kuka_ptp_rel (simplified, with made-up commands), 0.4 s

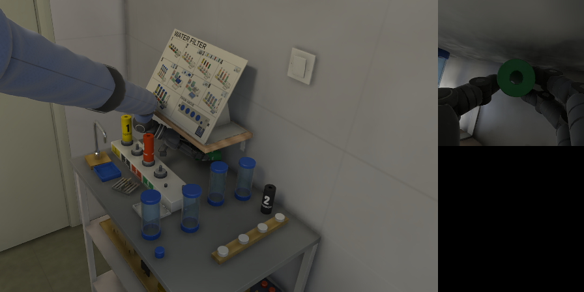R joints 61 -5 -90 14 -51 -73 66, 1022 -250 46, 31 -84 -43, 89 42 -18, 26, tips 0 -23 176, 15 27 178, -15 23 177. Torso joints 922. Base. Camera -124 -708 814, 81 28 -51, 37 -92 8

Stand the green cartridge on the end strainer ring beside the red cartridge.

PTP_REL {A1 -0.38, A2 0.13, A3 2.26, A4 0.06, A5 2.83, A6 -2.91, A7 -7.11}
GRIP(10.8)
